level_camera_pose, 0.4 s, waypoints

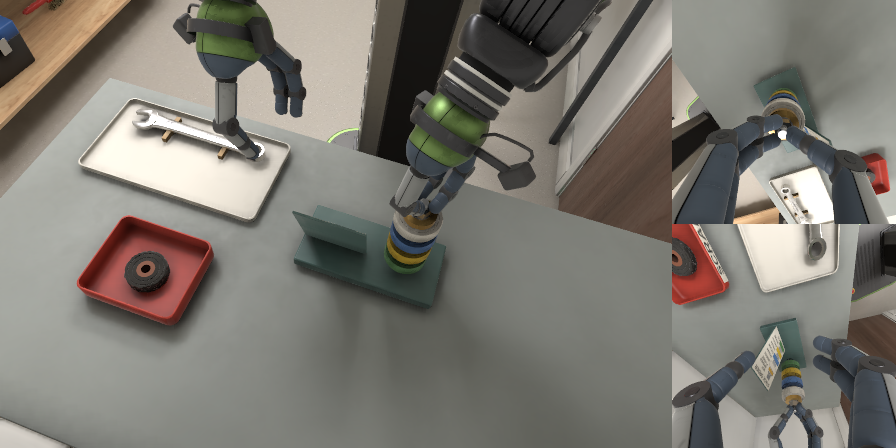R -57 411 392, 26 96 -14, 48 0 88, 63, tips 0 -41 146, 12 40 146, -12 39 146. L 123 429 300, 0 100 0, -74 0 -68, 3, tips 0 10 142, 12 -10 145, -12 -10 145. Base. Camera 596, 5 85 53, 100 -5 0
R486603348526596486548500588063t500500500i500500500m500500500 L531607325500600500426500432003t500500500i500500500m500500500 B500500500

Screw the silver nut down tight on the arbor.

R486603348526596486548500588064m500499500 L531610325500600500403500476000t500488494i500512495m500513494
